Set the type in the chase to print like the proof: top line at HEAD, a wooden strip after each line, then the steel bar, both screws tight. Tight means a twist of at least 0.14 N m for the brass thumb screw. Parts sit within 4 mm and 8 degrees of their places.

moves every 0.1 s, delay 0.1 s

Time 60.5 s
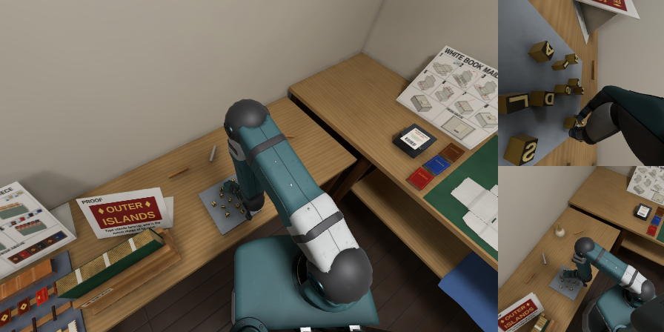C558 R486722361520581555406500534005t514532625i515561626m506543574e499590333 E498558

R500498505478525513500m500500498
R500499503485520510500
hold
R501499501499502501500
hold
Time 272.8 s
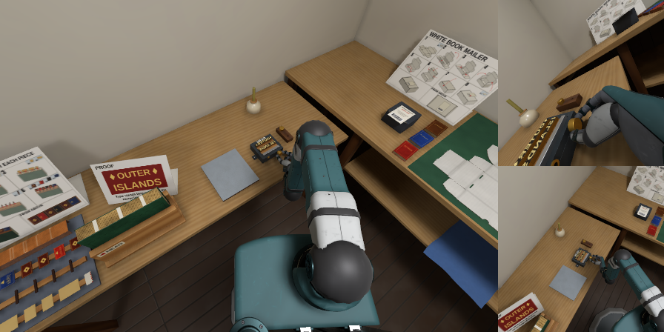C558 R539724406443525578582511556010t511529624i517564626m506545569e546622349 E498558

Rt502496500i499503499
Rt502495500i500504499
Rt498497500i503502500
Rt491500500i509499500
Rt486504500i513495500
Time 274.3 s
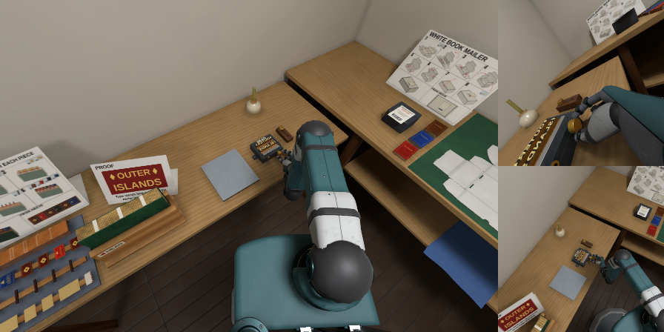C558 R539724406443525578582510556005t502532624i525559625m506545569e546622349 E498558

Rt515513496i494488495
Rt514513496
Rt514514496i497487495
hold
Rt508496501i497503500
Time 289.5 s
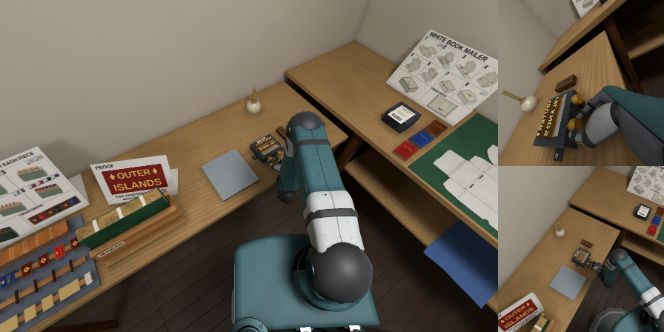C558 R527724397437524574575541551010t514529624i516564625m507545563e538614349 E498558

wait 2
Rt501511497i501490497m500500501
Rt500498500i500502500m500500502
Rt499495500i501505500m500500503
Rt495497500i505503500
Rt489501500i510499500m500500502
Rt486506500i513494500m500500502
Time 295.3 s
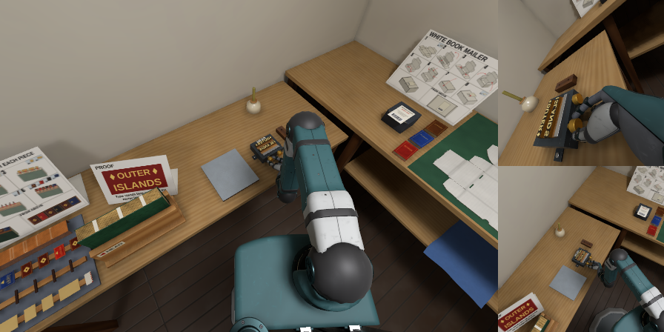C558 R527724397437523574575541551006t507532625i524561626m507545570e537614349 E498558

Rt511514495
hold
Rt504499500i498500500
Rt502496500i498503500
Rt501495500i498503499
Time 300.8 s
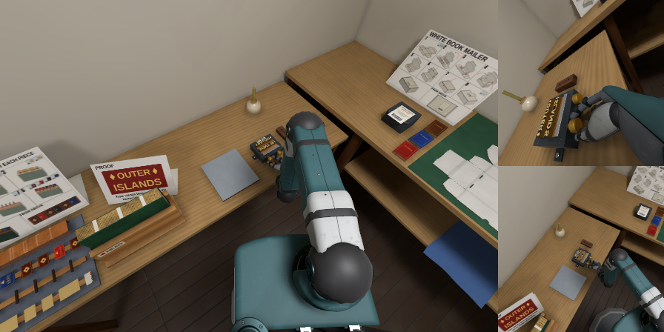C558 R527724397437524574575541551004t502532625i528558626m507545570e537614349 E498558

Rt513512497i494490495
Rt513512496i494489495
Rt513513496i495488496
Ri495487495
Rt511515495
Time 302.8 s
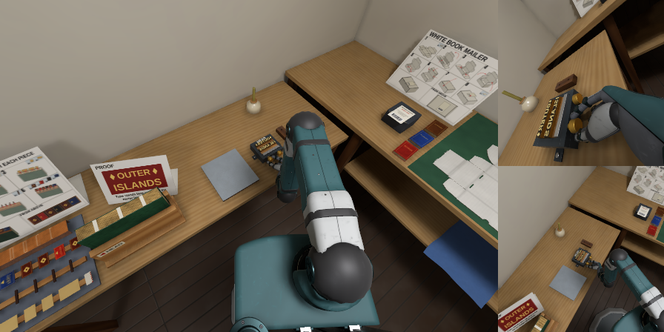C558 R527724397437524574575541551004t503533625i527558626m507545570e538614349 E498558

Rt513512496i493490495
Rt514513496i494489495
Rt513514495i495488495
Rt512515495i497487495
hold
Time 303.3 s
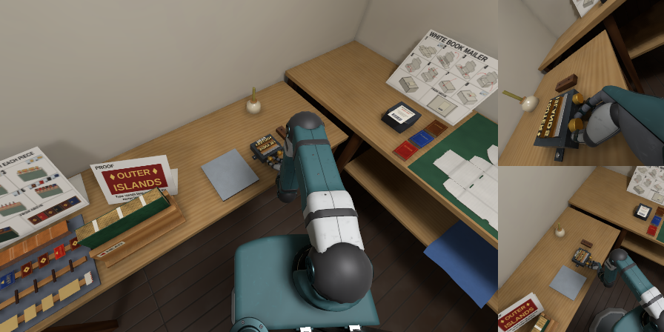C558 R527724397437524574575541552010t510530624i518564626m507545570e537614349 E498558

Rt505498500i498501500
Rt503495500i498504500
Rt501495500i500503499
Rt495498500i506501499
Rt488503500i512498500
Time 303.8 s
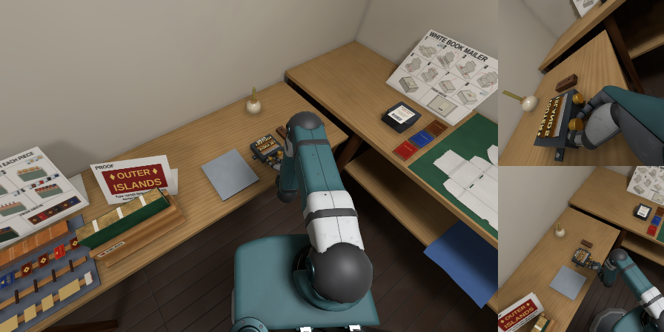C558 R527724397437523574575541552016t515526624i515567625m507545570e537614349 E498558

Rt485507500i514494500
Rt489509500i510492500
Rt498510500i502491499
Rt507512499i495488497
Rt511513498i492487496
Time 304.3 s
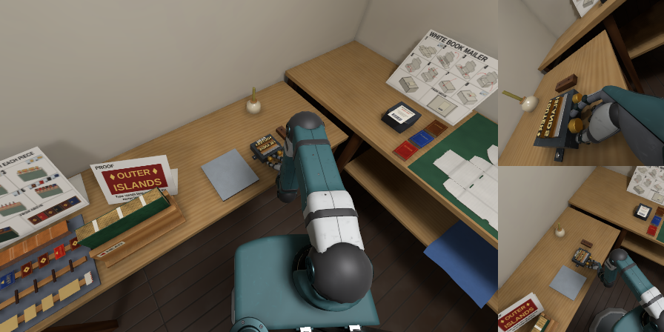C558 R527724397437524574575541551003t499534624i530558625m507545570e537614349 E498558

Rt513509499i494490497
Ri495491497
Rt513510498i495491496
Rt512510498i494491496
Rt513511497i494490496
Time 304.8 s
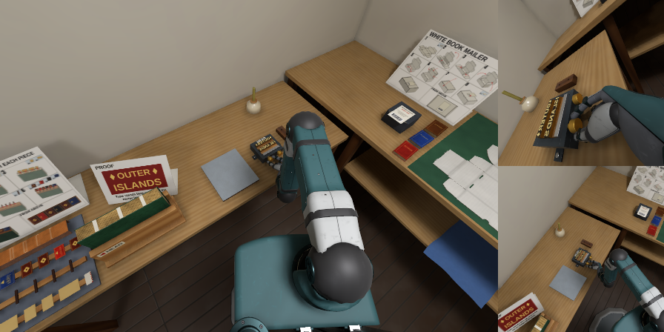C558 R527724397437524574575541551004t503532625i527558625m507545570e537614349 E498558

Rt513512496i494489495
Rt513514495i494488495
Rt512515495i495487495
hold
Rt505499500i498501500
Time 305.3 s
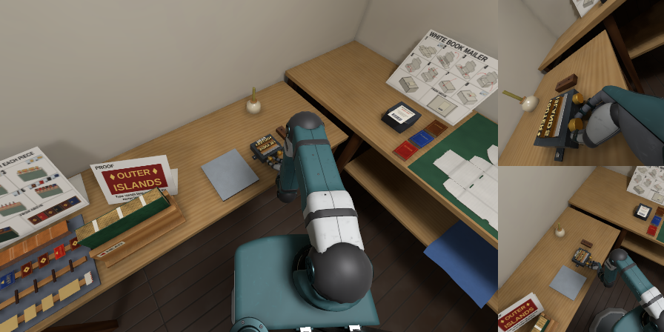C558 R527724397437523574575541552010t512530624i517564626m507545570e537614349 E498558

Rt503496500i498503499
Rt502495500i499504499
Rt497497500i503502500
Rt490501500i510499500
R500500500t485506500i514495500
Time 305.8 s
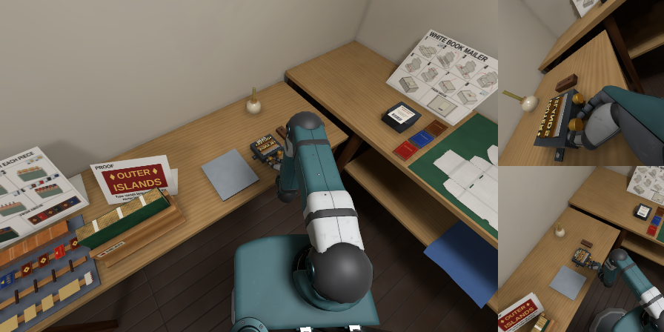C558 R527724397437523574575541552017t513525624i517568625m507545570e537614349 E498558

Rt486508500i513492500
Rt494509500i506492500
Rt504511499i498489498
Rt511513498i493487496
Rt513509500i493490497
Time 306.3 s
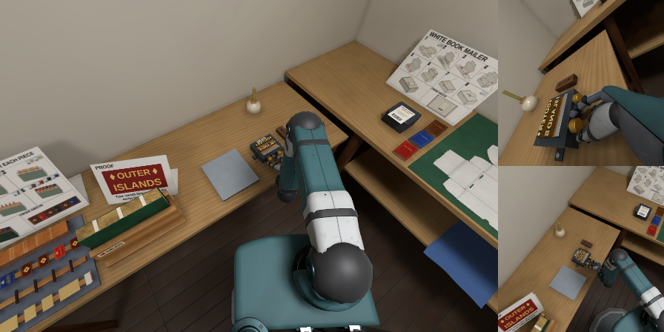C558 R527724397437524574575541551002t499534624i530558625m507545570e537614349 E498558

Rt512508500
Rt512509499
Rt513510498i494491496
Rt513511497i493490495
Rt514512496i493490495
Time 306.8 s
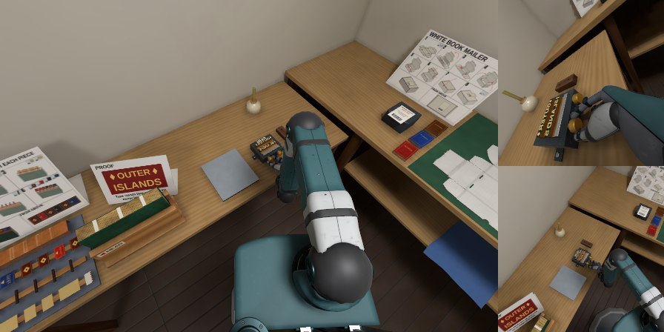C558 R527724397437524574575541551005t503532625i527559626m507545570e537614349 E498558

Ri494489495
Rt512513495i495487495
hold
Rt505499500i497500500
Rt503497500i498502499
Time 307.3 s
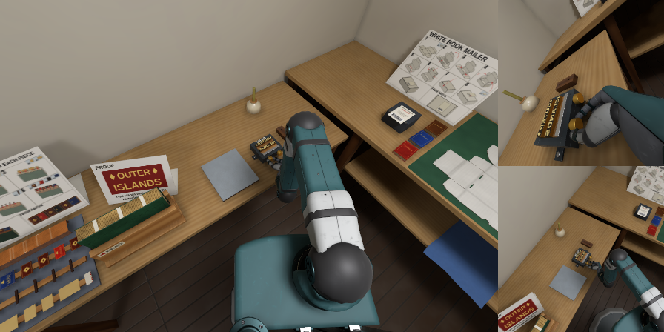C558 R527724397437523574575541552010t513530624i516564626m507545570e537614349 E498558

Rt502495500i498504499
Rt499496500i501503500
Rt493499500i508501500
Rt486504500i513496500
Rt485508500i514492500
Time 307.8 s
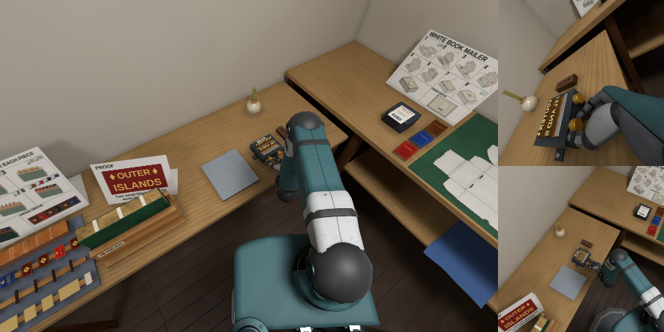C558 R527724397437524574575541552017t510525624i520568626m507545570e537614349 E498558

Rt491509500i509492500
Rt501510500i501491499
Rt509512499i494488497
Rt511513498i492486496
Rt512508499i494491497
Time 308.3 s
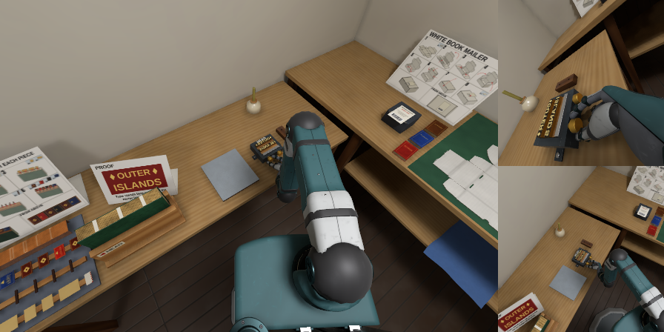C558 R527724397437524574575541551001t501535625i529557625m507545570e537614349 E498558

Rt512508499i494491496
Rt512509498i494491496
Rt513511497i494491495
Rt512511496i494490495
Rt512512496i494489495
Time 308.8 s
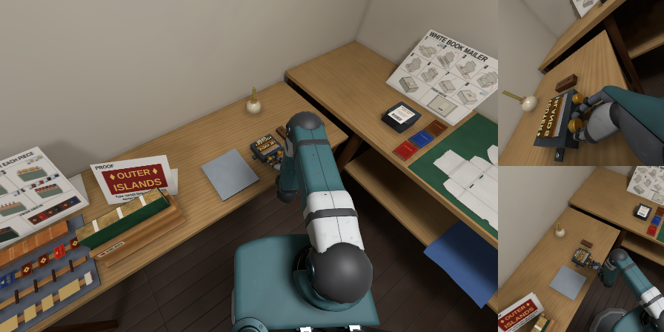C558 R527724397437523574575541551006t506532625i524561626m507545570e537614349 E498558

Ri494488495
Rt511514495
hold
Rt503498500i498501500
Rt502495500i499503500
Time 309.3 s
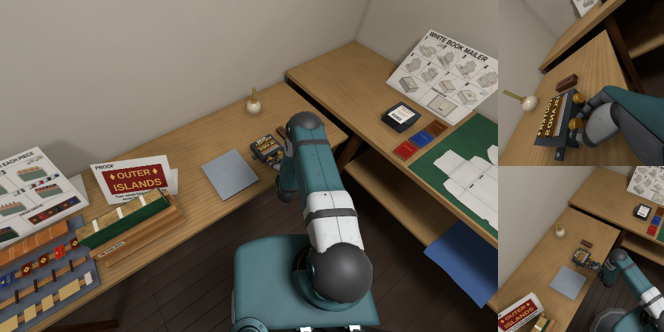C558 R527724397436523574575541552010t514530624i516565626m507545570e537614349 E498558

Rt501495500i500503500
Rt496497500i505502500
Rt489501500i511498500
Rt484506500i514494500
Rt487508500i512492500
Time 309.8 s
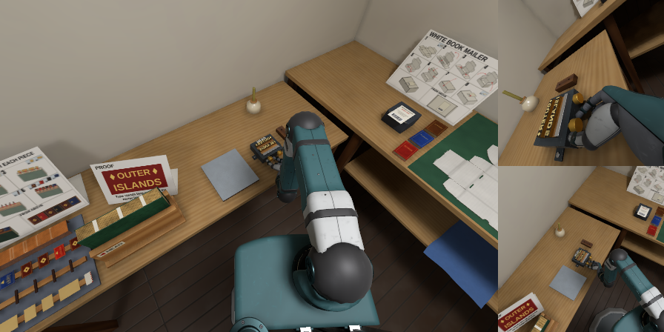C558 R527724397437524574575541552016t510525624i521568626m507545570e537614349 E498558

Rt496510500i504491499
Rt506512499i496489497
Rt511514499i492487496
Rt513509500
Rt513509499i494491497
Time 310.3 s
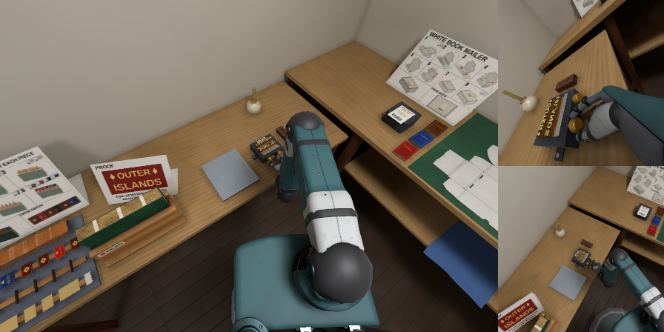C558 R527724397437524574575541551001t500535624i529557625m507545570e537614349 E498558

Rt513509498i494491496
Rt512510497i494491495
Rt512511496i494490495
Rt512511496i494489495
Ri494488496
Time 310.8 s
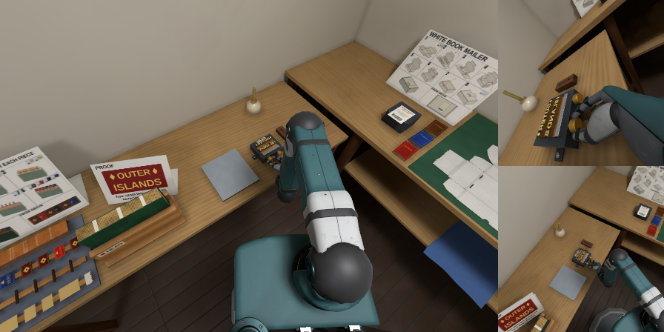C558 R527724397437523574575541552006t507532625i525561625m507545570e537614349 E498558

Rt511513496i495487496
hold
Rt504499500i497500499
Rt502496500i498502499
Rt502495500i499503499
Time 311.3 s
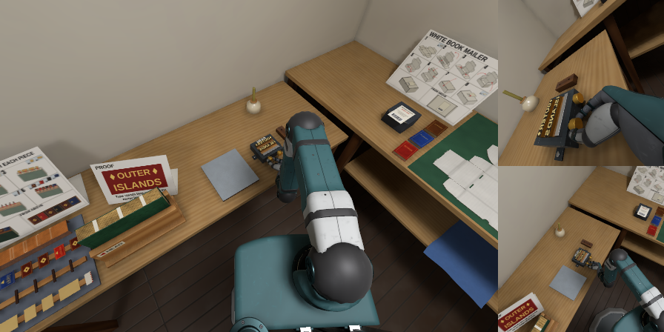C558 R527724397437523574575541552011t514529624i516565626m507545570e537614349 E498558

Rt498497500i502502500
Rt491500500i509500500
Rt485504500i513496500
Rt485508500i513493500
Rt492509500i507492500
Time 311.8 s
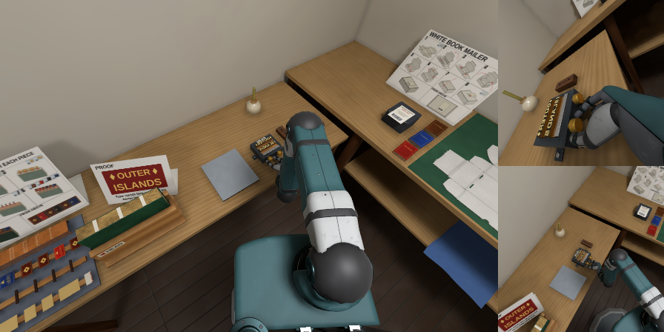C558 R527724397437524574575541551015t506526625i524566626m507545570e537614349 E498558

Rt502511499i499490498
Rt510513498i493487496
Rt512513498i493487496
Rt513508499i494491497
hold
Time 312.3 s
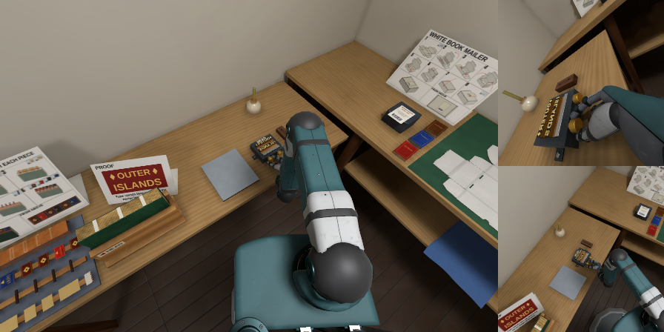C558 R527724397437524574575541551001t500535624i528557625m507545570e537614349 E498558

Rt513509498i494491496
Rt513511497i494490495
Rt513511496i494490495
Rt513513496i494489495
Rt513514496
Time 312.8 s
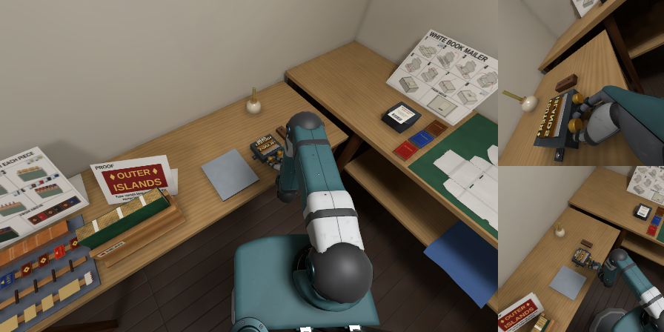C558 R527724397437523574575541552008t506531624i523562626m507545570e537614349 E498558

Ri497486496
Rt510515496
Rt505498500i498501500
Rt503495500i498504499
Rt501495500i500503499
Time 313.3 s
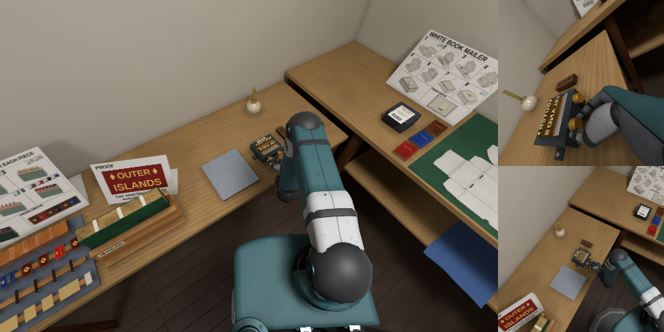C558 R527724397437523574575541552012t514528625i515566626m507545570e537614349 E498558

Rt494498499i506501499
Rt487502500i512497500
Rt485507500i514493500
Rt489509500i510492500
Rt498510500i502491499
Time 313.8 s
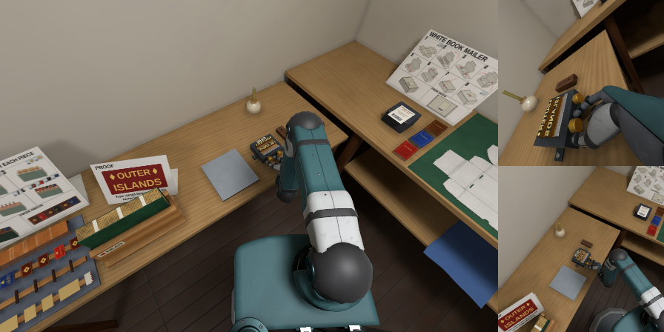C558 R527724397437524574575541552013t503527625i527565626m507545570e537614349 E498558

Rt507512499i495489497
Rt512513498i493487496
Rt513509499i494491497
Rt513508499
Rt513509498i494491496
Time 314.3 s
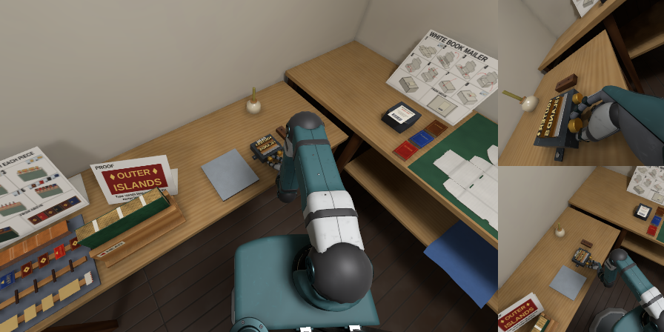C558 R527724397437524574575541551002t501534624i528557625m507545570e537614349 E498558

Rt513510498i494490496
Rt513511497i494490496
Rt513512496i494489495
Rt513513496i494488495
Rt512514496i495487495
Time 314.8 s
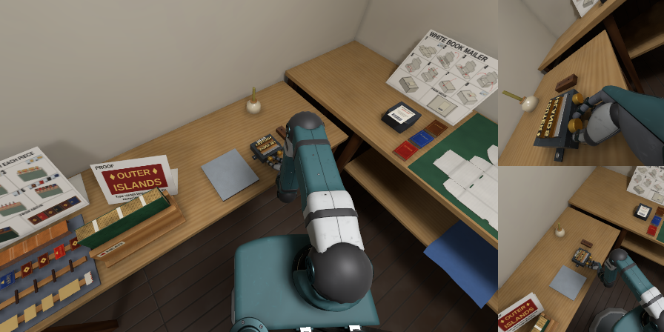C558 R527724397437523574575541551008t507530625i522562626m507545570e537614349 E498558

Rt511515495
Rt506499500i498501500
Rt504496500i499503500
Rt502495500i499504499
Rt497497500i504502499
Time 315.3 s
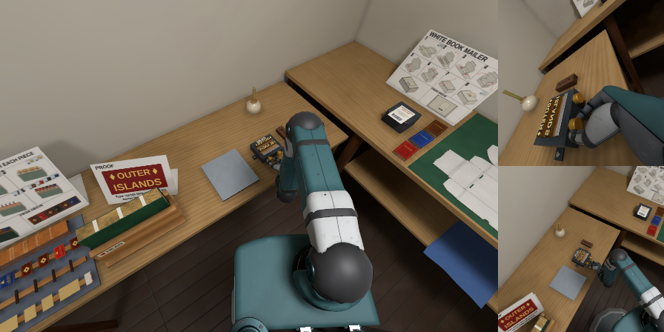C558 R527724397437523574575541552013t515527624i515566626m507545570e537614349 E498558

Rt490501500i510499500
R500500500t485506500i514495500
Rt486508500i513492500
Rt494509500i506492500
Rt504511499i497489498
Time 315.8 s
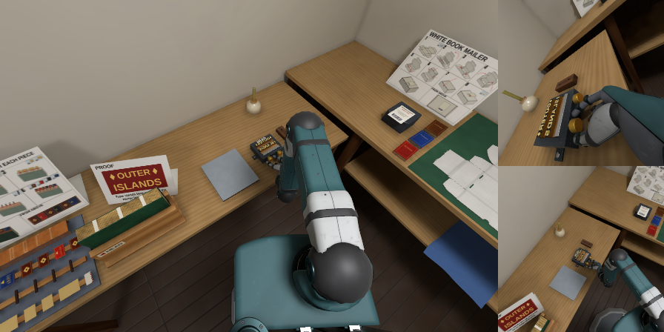C558 R527724397437524574575541552008t499531625i531562626m507545570e537614349 E498558

Rt511513498i492486496
Rt513509499
Ri494491497
Rt513509499i494491496
Rt513510498i494490496
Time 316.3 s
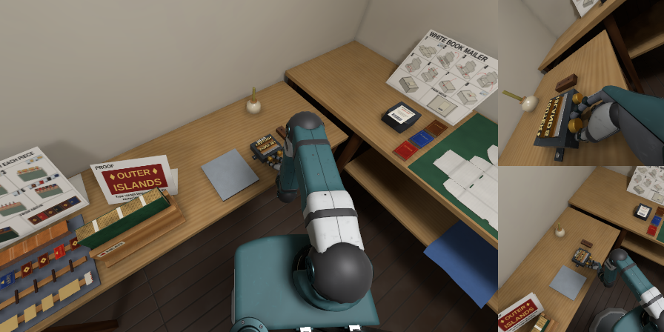C558 R527724397437523574575541551003t503533625i528558626m507545570e537614349 E498558

Rt513511497i494490495
Rt513512496i493489495
Rt513513496
Rt512514495i494487495
Rt511515495
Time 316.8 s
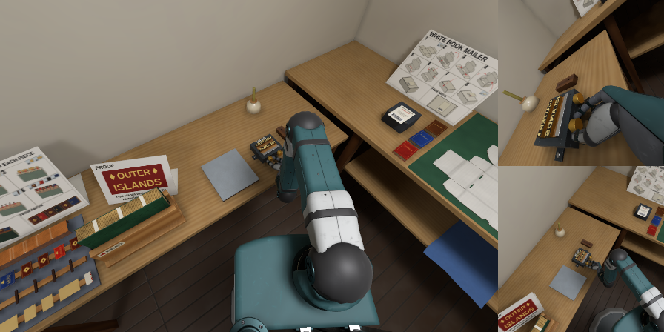C558 R527724397437523574575541552009t509530624i520563626m507545570e537614349 E498558

Rt505499500i496500500
Rt503497500i499502499
Rt502495500i500503499
Rt499496500i502502499
Rt492499500i507501500
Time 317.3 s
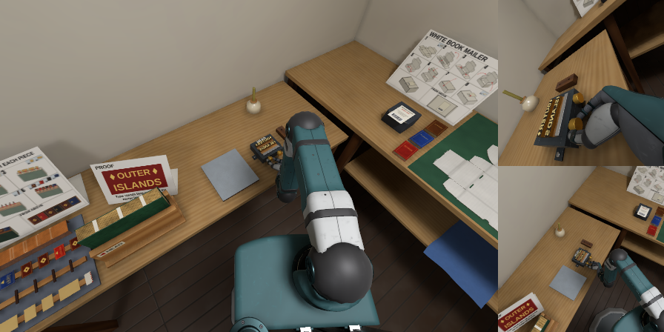C558 R527724397437523574575541552014t515527624i515567625m507545570e537614349 E498558

Rt486504500i513497500
Rt485508500i514493500
Rt491509500i509492500
Rt501510500i501490499
Rt509512499i494487497
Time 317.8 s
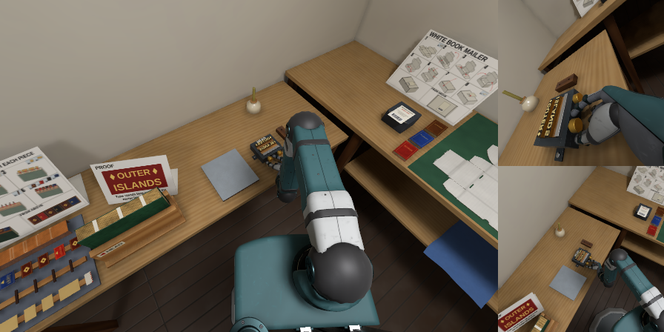C558 R527724397437524574575541552007t498531625i531562625m507545570e537614349 E498558

Rt512513498i492486496
R500500501t512508499i494491497
Rt512508499i494491497
Rt513509498i494491496
Ri494491495
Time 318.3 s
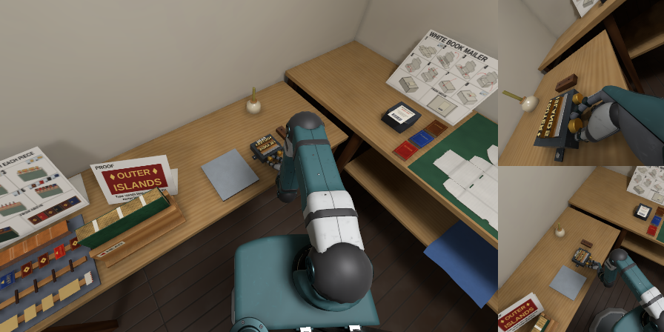C558 R527724397437523574575541551004t503532625i527558626m507545570e537614349 E498558

Rt513512496i493490495
Rt512512496
Rt512513495i495488495
Ri496487495
Rt510514496
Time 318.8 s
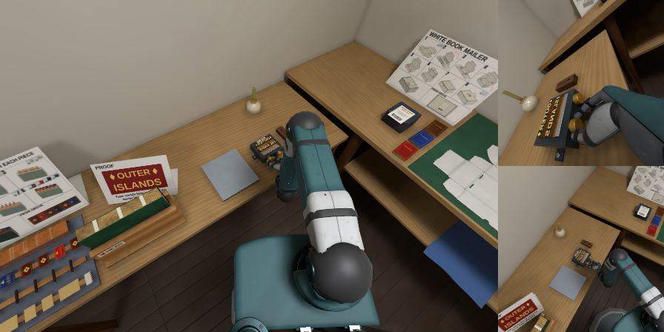C558 R527724398437523574575541552009t510530624i520563626m507545570e537614349 E498558

Rt504498500i498501500
Rt503495500i499504500
Rt501495500
Rt495497500i505502499
Rt488502500i511498500
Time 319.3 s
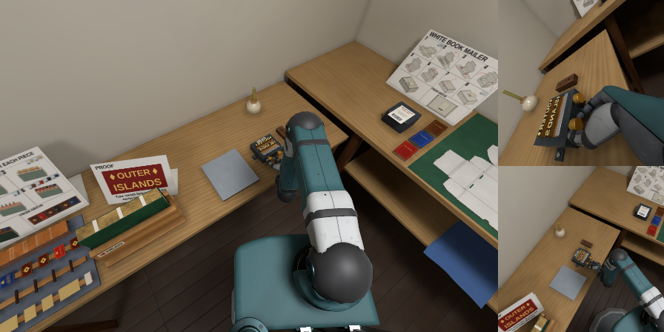C558 R527724398437523574575541552016t515525624i515568626m507545570e537614349 E498558

Rt484506500i514494500
Rt487508500i512492500
Rt496509500i504491499
Rt506512500i496489498
Rt511514498i492487496
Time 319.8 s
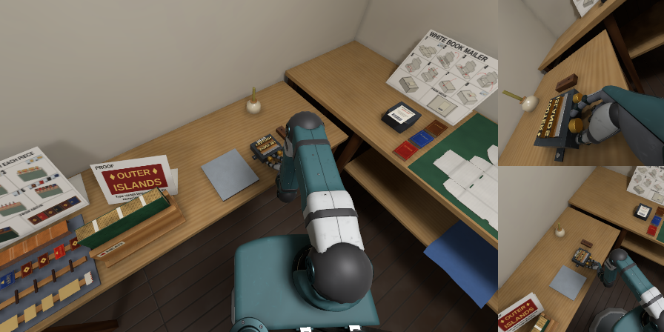C558 R527724398437524574575541552005t498532624i532560625m507545570e537614349 E498558

Rt513509499
Rt513509499i494491497
Ri494491496
Rt513511498i494491496
Rt513511496i494490495
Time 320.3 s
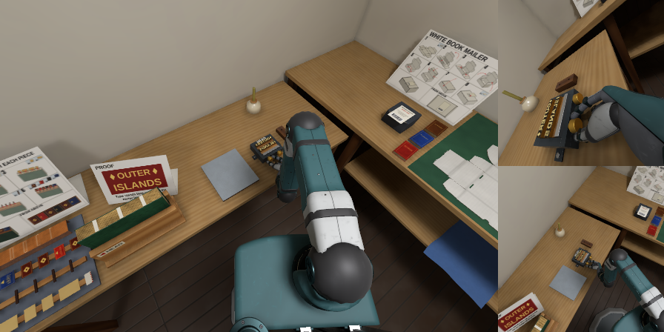C558 R527724398437523574575541552005t503532625i527559626m507545570e537614349 E498558

Rt513512496i494489495
Rt513513495i494488495
hold
Rt511515496
Rt505500500i497500500
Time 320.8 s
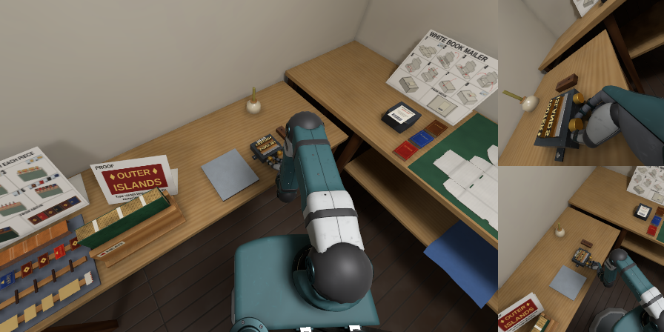C558 R527724398437523574575541552010t511529624i517564626m507545570e537614349 E498558

Rt505497500i498503500
Rt503495500i498504499
Rt498497500i502503499
Rt491500500i509500500
Rt486505500i514496500
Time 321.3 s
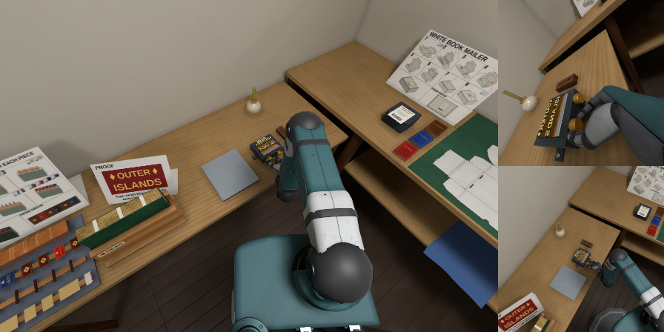C558 R527724398437523574575541552017t513525624i517568625m507545570e537614349 E498558

Rt486508500i514492500
Rt492509500i507492500
Rt502510500i499490499
Rt510513499i493487497
Rt512514498i492487496
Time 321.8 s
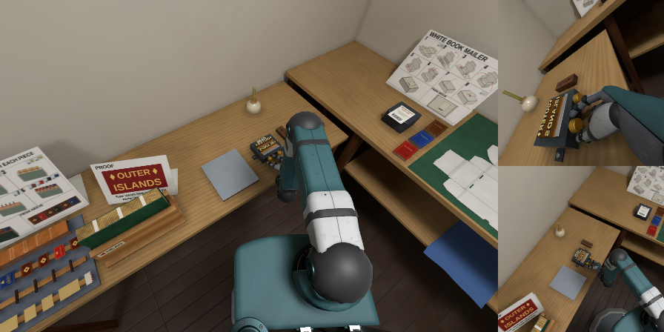C558 R527724398437524574575541552003t499534625i531558625m507545570e537614349 E498558

Rt513509499i494491497
Ri494491496
Rt513510498
Rt513511497i494490495
Rt514512496i494490495
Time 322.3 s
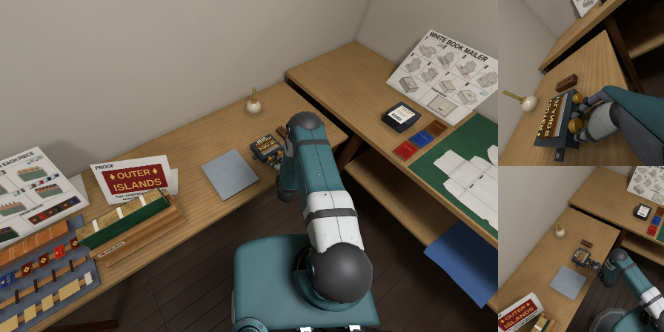C558 R527724398437523574575541552005t503532625i526560626m507545570e537614349 E498558

Rt514513496i494489495
Ri495488495
Rt512514495i496486495
Ri498486495
Rt505498500i497502500
